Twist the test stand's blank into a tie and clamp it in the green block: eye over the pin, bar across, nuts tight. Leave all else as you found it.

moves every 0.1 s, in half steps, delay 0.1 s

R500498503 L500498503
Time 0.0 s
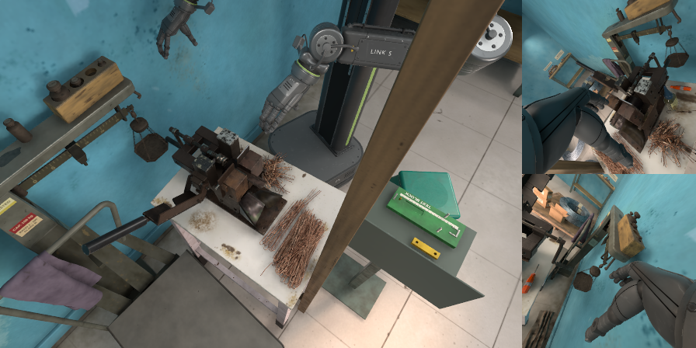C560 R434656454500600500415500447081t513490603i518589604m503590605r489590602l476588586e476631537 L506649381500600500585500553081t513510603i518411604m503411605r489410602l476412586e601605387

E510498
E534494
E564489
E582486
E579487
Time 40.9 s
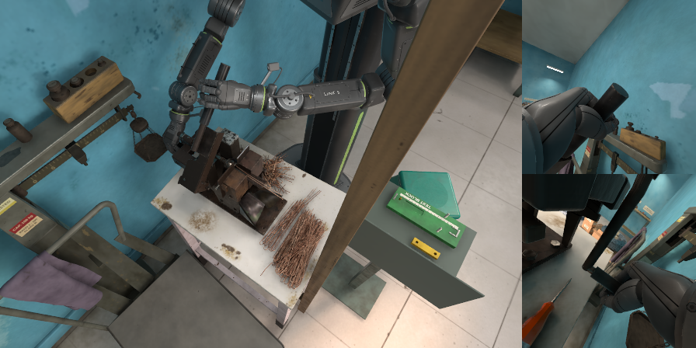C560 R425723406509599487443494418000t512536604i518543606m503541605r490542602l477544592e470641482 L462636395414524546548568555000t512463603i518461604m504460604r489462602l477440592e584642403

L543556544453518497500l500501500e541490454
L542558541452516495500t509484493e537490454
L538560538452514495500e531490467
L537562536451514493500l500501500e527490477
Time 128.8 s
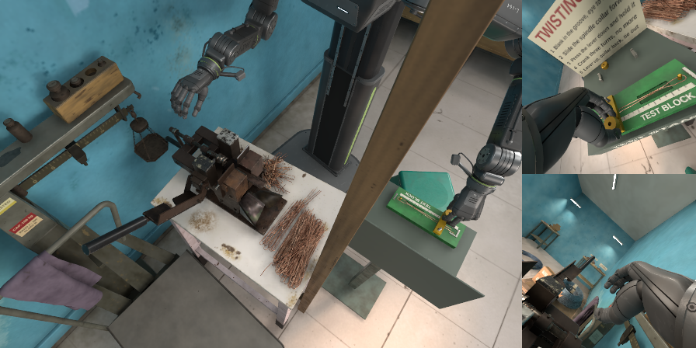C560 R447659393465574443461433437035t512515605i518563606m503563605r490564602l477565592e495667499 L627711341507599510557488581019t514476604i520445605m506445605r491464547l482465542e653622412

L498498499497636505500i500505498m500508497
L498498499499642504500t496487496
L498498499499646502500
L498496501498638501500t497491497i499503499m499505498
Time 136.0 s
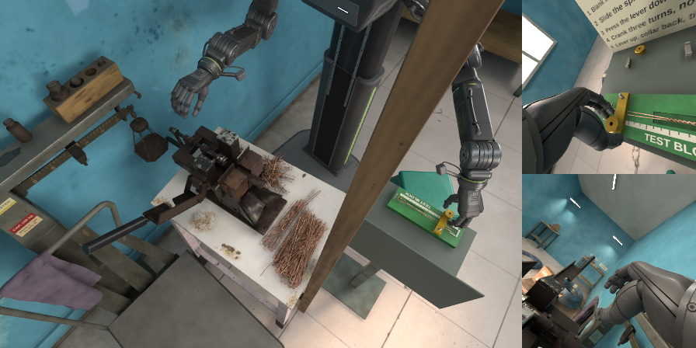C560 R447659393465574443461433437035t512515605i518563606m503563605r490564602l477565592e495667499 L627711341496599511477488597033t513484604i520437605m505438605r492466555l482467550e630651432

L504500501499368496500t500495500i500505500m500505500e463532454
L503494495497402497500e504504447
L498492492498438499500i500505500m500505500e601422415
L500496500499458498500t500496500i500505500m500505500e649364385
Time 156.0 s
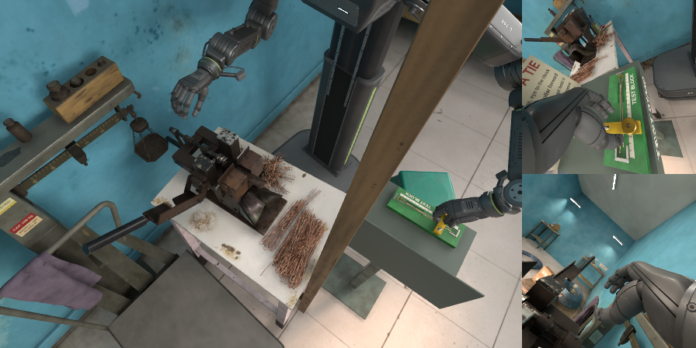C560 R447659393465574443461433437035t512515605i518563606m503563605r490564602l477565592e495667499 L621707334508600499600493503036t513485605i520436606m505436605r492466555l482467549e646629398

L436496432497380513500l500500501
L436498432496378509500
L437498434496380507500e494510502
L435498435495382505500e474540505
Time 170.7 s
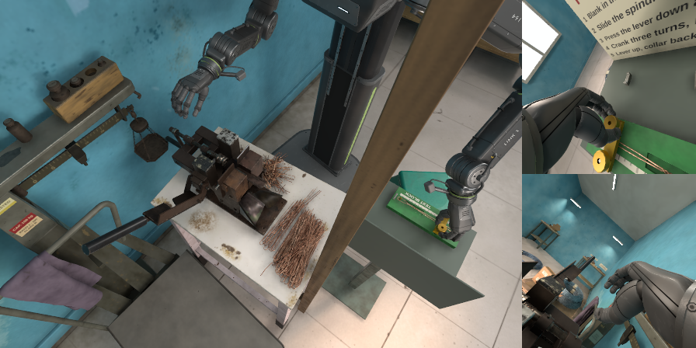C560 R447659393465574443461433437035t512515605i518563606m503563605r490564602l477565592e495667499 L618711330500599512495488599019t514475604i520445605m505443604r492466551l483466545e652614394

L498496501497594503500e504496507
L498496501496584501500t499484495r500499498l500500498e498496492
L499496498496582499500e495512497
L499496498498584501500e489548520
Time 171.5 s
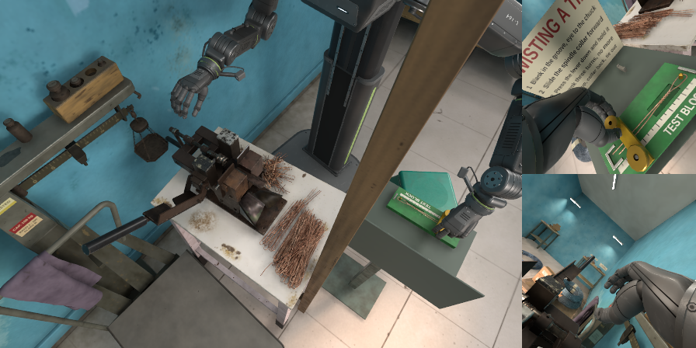C560 R447659393465574443461433437035t512515605i518563606m503563605r490564602l477565592e495667499 L619711330509599507580489559019t514476604i520445605m505444604r492465548l482466543e649624399

L493498504500642500500t497483494r500499499
L495496503500634500500t498489497i500504499m500504499e460498413
L494494502501594502500t500497499i500501500m500501500r500501500
L496494501502552501500t501500500i500498500m500498500r500501500
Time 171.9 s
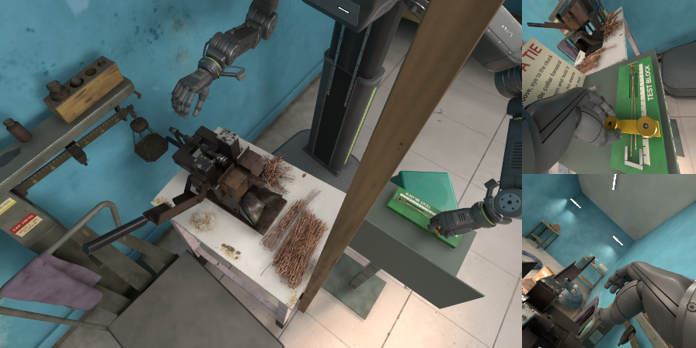C560 R447659393465574443461433437035t512515605i518563606m503563605r490564602l477565592e495667499 L618711330510599497597490479019t514477604i520446604m505445604r491464547l482465543e642627385

L497496503502520499500i500498500
Lt498500500i500497500m500497500
Lt498500499i500497500m500496500
Lt498502499i500496500m500496500
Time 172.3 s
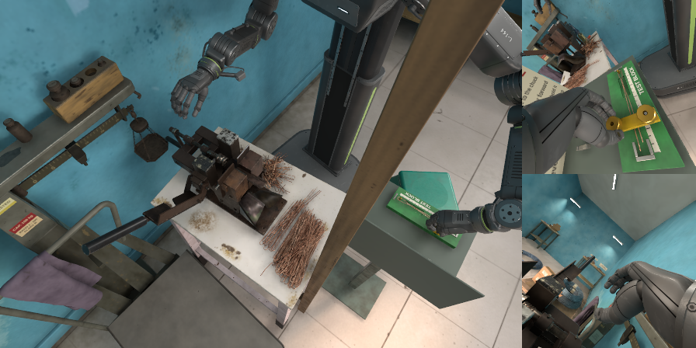C560 R447659393465574443461433437035t512515605i518563606m503563605r490564602l477565592e495667499 L618710330509600496593490466025t515480605i520443605m505443604r492465547l482465543e641627383

Li500498500
hold
hold
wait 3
L501496502500454500500
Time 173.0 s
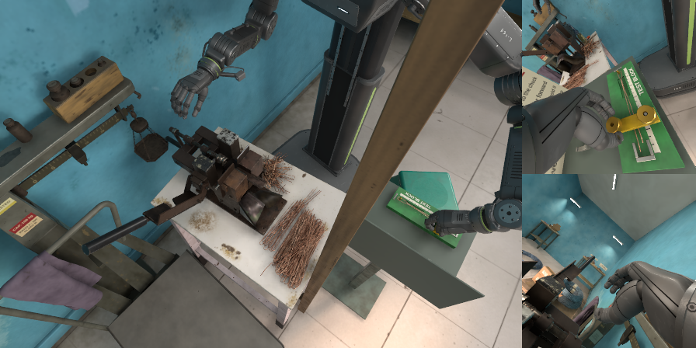C560 R447659393465574443461433437035t512515605i518563606m503563605r490564602l477565592e495667499 L618710330510599497593490465030t514482604i520440605m505439604r492465547l482465543e641627383

L502496501500406500500
L502496501500368500500e542492580
L504496501500356500500
L502496501500354500500t500501500r500500501l500500501e529506594
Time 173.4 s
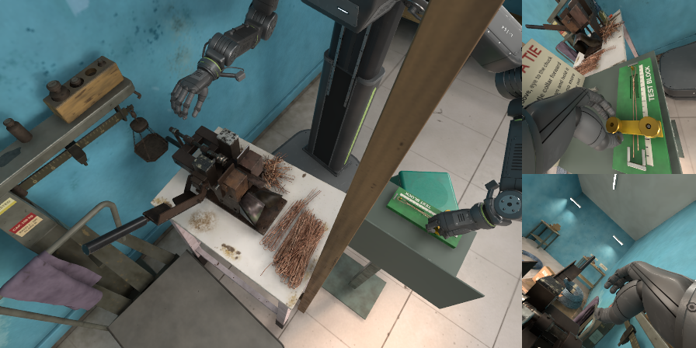C560 R447659393465574443461433437035t512515605i518563606m503563605r490564602l477565592e495667500 L618710330511599502598489515030t514482604i520440605m505439604r492465547l482465543e647626394

L502496501498354501500i500499501m500499501l500501503e510536605
L502496499498352501500t499501501i500498501r500501505e488564609
L501494498496352501500r500501504l500502504
L501496498496352499500l500500503
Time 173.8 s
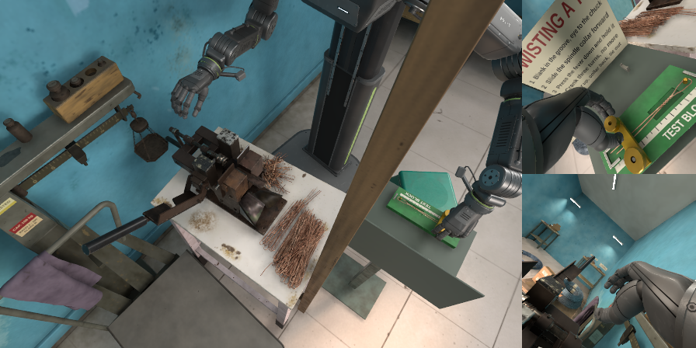C560 R447659393465574443461433437035t512515605i518563606m503563605r490564602l477565592e495667499 L618710331506599511555488583032t513483604i520439606m505438605r492466550l482466546e646634410

L503496497496352499500r500500502
L504498499497352497500l501500501
L504500501499356498500r500500502l500500501
L501500504499380498500l500500501
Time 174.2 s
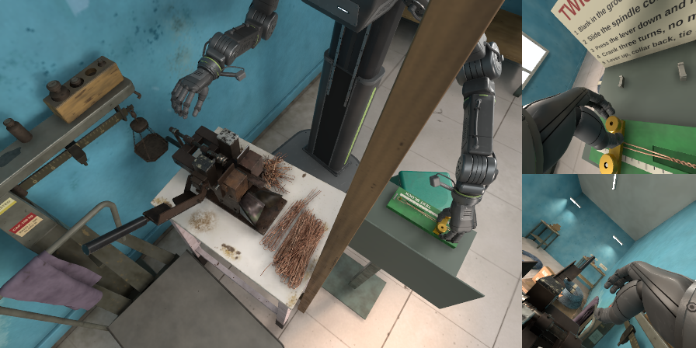C560 R447659393465574443461433437035t512515605i518563606m503563605r490564602l477565592e495667499 L619710330496599511476489596033t513483605i520438606m505438605r492466553l482467548e628653421

L501500504499408498500r500500502l500500501
L499500504499430498500
L501500504501440498500
L504496499499442498500t500498500i500502500m500501500l501501501e386544475
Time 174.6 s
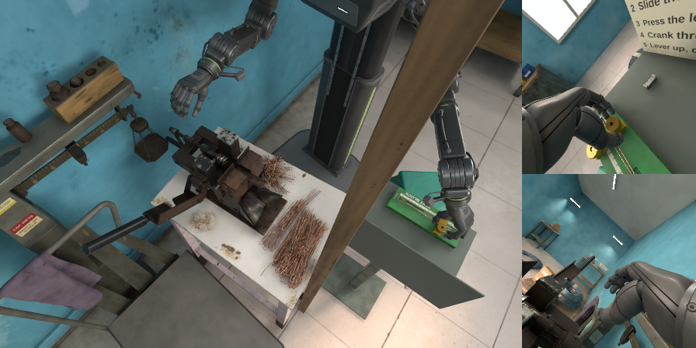C560 R447659393465574443461433437035t512515605i518563606m503563605r490564602l477565592e495667499 L619710330491599507430489570033t513483605i520438606m505438605r492466555l482467549e615662419

L504496499499428498500t500494500i500506500m500505500e288554451
L501498504499408498500e229536416
L493506512504406499500t501497499i500506500m500505500e254504401
L489508513506432498500t501494499i500502500m500501500e344484422
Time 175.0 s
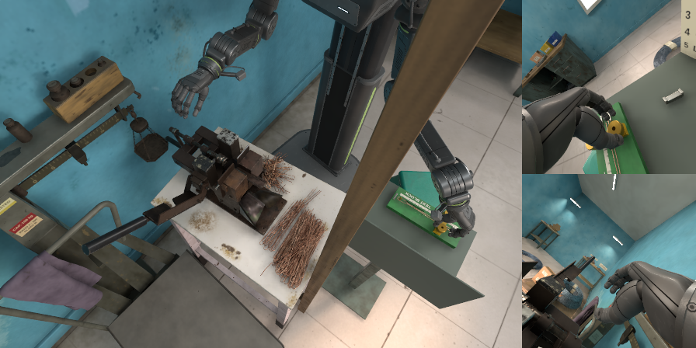C560 R447659393465574443461433437035t512515605i518563606m503563605r490564602l477565592e495667499 L620709329489599501406489534029t511484605i520444606m505442605r492466555l482467550e579668408

L494506508506480498500t501490498i499503499m500502499l500500499e450492474
L501502504501546498500t501484496i499506498m500505498r500500498l500500498e553510542
L502502501500600500500t502480494i498510497m500509497e607516581
L501500502500632500500i499509497r500500498l501500498
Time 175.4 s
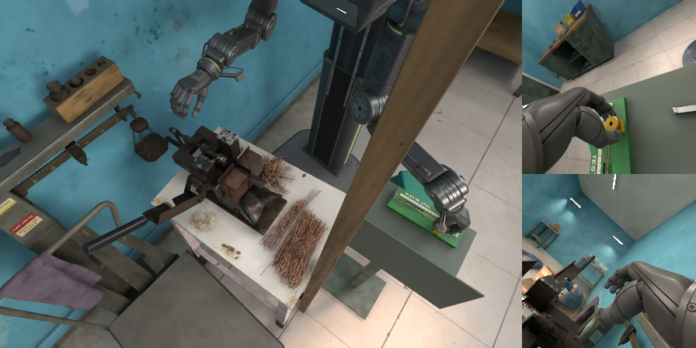C560 R447659393465575443461433437035t512515605i518563606m503563605r490564602l477565592e495667500 L619710330490599503405489528020t513478604i520446605m505445604r492466554l482467549e579668410

L498500501500644500500t501480494m500506498r500500498l501500498e642494582
L499498498498648499500t500481494r500500498e691466571
L498498499498648501500r500500498l500500498e741424549
L497500503499648502500t499482494r500500498l500500498
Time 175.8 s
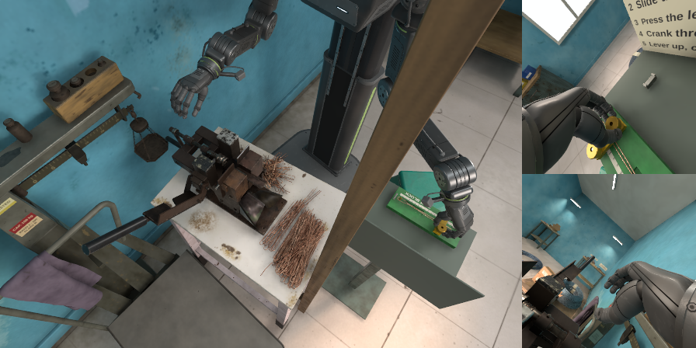C560 R447659393465574443461433437035t512515605i518563606m503563605r490564602l477565592e495667499 L619710330496599509454490588019t514478604i520447605m505446604r492466552l483467547e608664422

L497500505501648504500i499506498m500504498r500500498
L497500505501648504500t499483495r500500498l500499498
L497500503501648502500r500500498e613400428
L499500502501646502500t500483495i499508498m500506498r500499498
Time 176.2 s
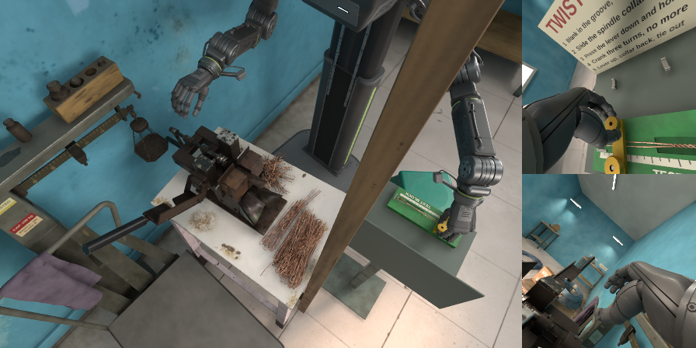C560 R447659393465574443461433437035t512515605i518563606m503563605r490564602l477565592e495667499 L618710330504599510536489593019t512477604i520446605m505445604r492466549l482467544e636646417

L499498502499646502500m500507498l500499499
L499498502499648504500t501482494
L497498503499648504500i498508498r499499499e499462390
L497498503499648504500l500499499e499438374
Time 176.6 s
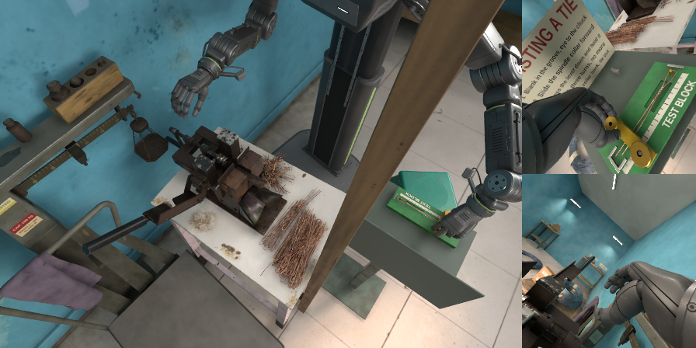C560 R447659393465574443461433437035t512515605i518563606m503563605r490564602l477565592e495667499 L618711330510599504593489535018t512477604i520446605m505445604r492466548l482466543e641638401

L497498503499630502500t501489497i499505499m500504499e500424376
L501498502500590500500t500497500i501500500m500499500r501500500l500501500
L500498500500530500500t500499500i501498500m500498500r501501501l500501501e501464458
L500498500500458500500t499500500i500498500m500497500
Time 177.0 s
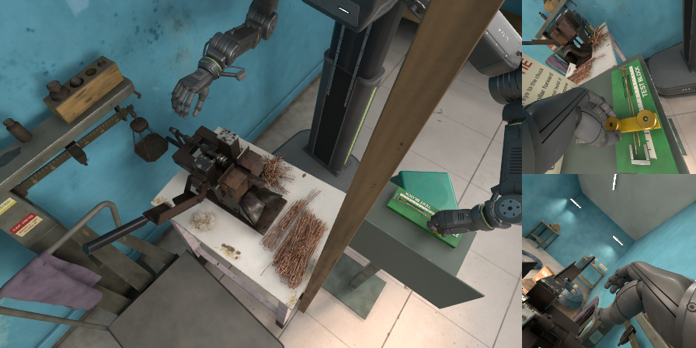C560 R447659393465574443461433437035t512515605i518563606m503563605r490564602l477565592e495667499 L618711330510599497595490470021t513479605i520446605m505445604r492465547l482466543e641628385

L500496500500402500500t499501499i500497500m500497500
L502496499500368500500t499501499i500497500m500497500e540490578
L502494501500356500500t500503500i500494500m500496501r500500502l500500501
L502494501498354501500t501503500m500496501l501501503e525508593
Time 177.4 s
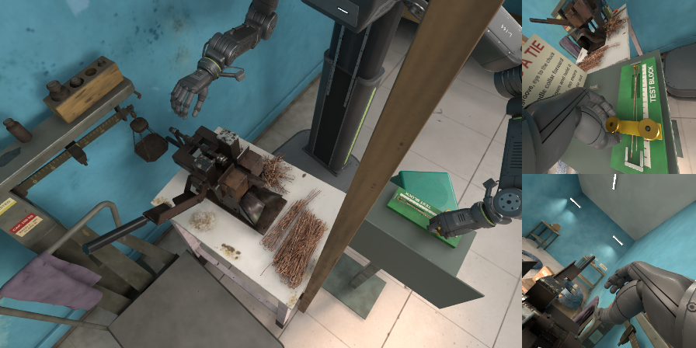C560 R447659393465574443461433437035t512515605i518563606m503563605r490564602l477565592e495667499 L618711330511599503597489521026t511481604i521443605m505442604r492466548l482466544e647626395

L500496500499354502500r499500504e500548608
L500496500496354501500l501502503e467590617
L501496498496352501500m500499500
L501496498498352499500r500500502l500500501
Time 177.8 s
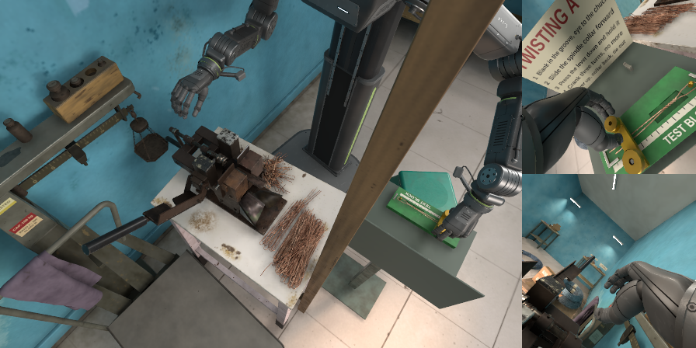C560 R447659393465574443461433437035t512515605i518563606m503563605r490564602l477565592e495667499 L618710331505599511550488586033t512484604i520439605m505439605r492466552l482468547e644637413

L503496497498350499500l500500501e389618563
L504498499497350497500r500500502l500500501
L504500501499358496500r500500502l500500501
L503500503499376496500l500500501
